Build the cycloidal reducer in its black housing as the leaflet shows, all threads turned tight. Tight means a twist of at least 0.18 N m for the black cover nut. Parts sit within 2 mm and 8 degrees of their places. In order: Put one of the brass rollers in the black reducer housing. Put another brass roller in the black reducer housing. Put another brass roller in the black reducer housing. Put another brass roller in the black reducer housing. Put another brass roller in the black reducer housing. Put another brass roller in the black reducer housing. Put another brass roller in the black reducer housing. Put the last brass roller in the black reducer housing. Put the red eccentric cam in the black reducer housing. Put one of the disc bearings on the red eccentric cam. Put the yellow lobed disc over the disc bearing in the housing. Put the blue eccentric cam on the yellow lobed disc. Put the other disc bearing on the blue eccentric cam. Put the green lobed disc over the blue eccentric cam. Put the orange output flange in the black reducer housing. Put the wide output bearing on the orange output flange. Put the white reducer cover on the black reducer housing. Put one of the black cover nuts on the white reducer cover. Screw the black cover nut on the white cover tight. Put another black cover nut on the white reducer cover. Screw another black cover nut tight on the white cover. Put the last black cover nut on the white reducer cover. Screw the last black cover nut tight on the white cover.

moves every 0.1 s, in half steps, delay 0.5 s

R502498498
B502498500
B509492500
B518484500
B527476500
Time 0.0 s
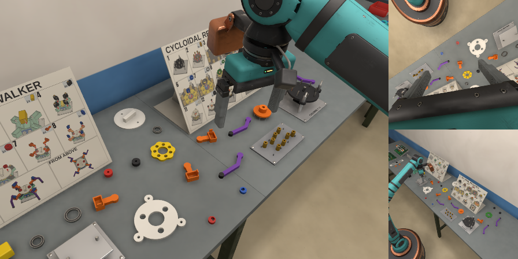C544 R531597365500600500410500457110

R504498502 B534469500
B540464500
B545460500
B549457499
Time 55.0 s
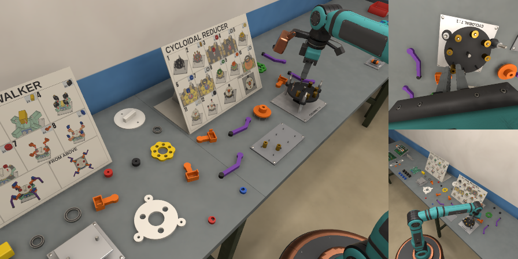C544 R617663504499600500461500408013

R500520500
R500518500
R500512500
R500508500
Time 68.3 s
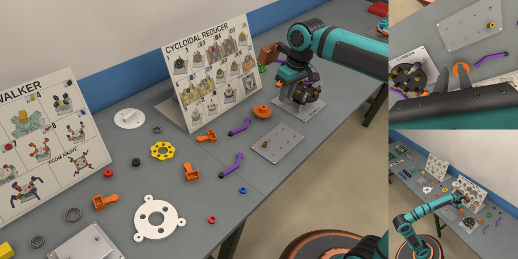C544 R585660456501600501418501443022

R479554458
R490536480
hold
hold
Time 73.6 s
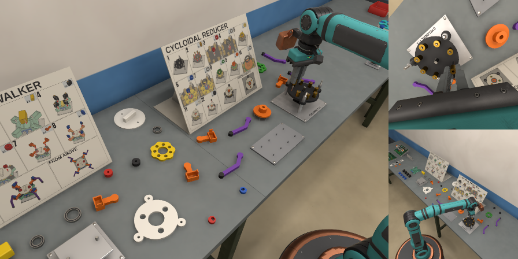C544 R606662493500600499407500463013

R502504498
R502506498
R502508498
R500508498
R500510498
R500516498
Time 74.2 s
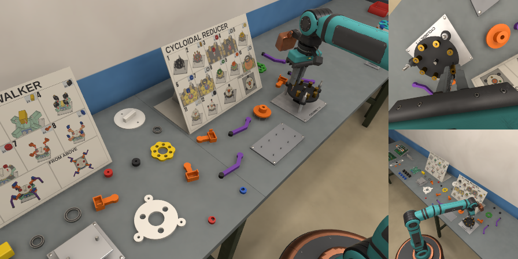C544 R606663493500600499407500463013

R500520498
R500520498
R498516500
R498512498
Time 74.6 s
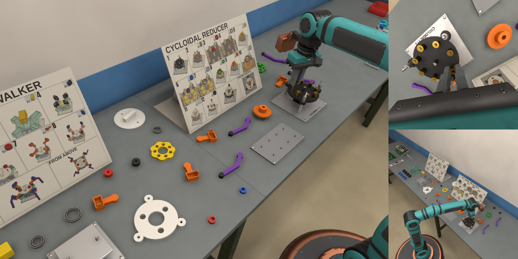C544 R606665493500600499407500463013

R498508498
hold
hold
hold
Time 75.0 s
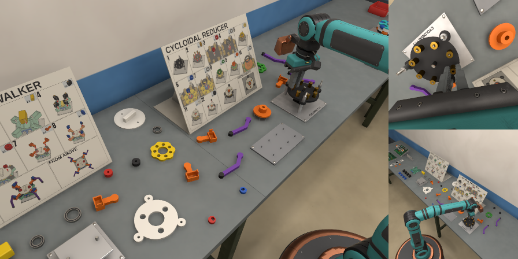C544 R606668493500600499407500463013

R500500498502500500510
R500500498502500500509
hold
R500496498500500500500
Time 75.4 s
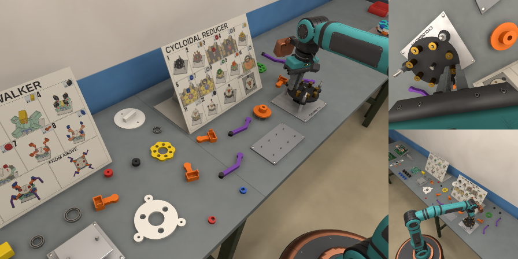C544 R606669493500600499407500463013

hold
hold
hold
R500482498
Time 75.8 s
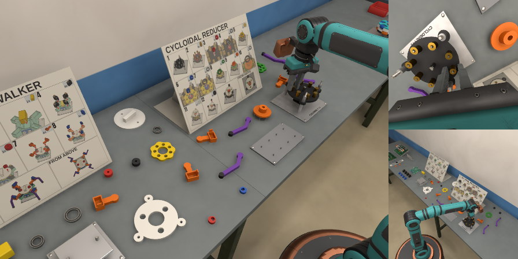C544 R606670493500600500407500463022

R500462498
R500434496500502500500
R498416492500504500500
R488416480500508500500
R477426462500514500500
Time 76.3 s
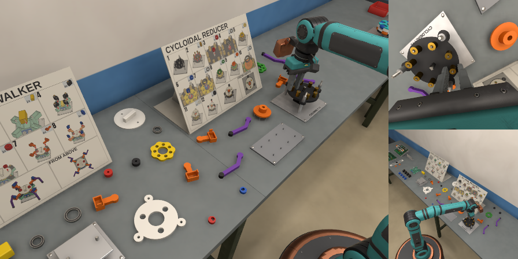C544 R606669493500600500407500463022

R463448437500518500500
R451464415500524500500
R438484393500530500500
R426496377500536500500
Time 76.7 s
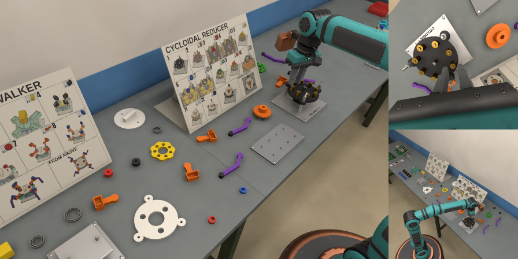C544 R605659492500600500407500464022

R418506367500542500500
R416510361500546502500
R414514358500548502500
R414514356500550502500
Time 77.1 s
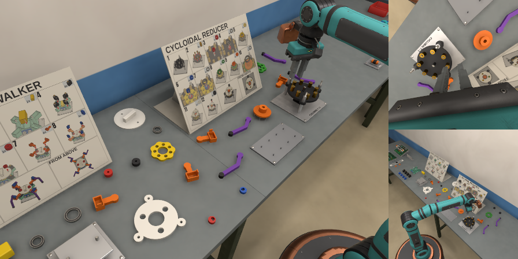C544 R599651482501600500403501474022

R414516358498552502500
R414516358498554502500
R414516358498556502500
R414516356498556500500
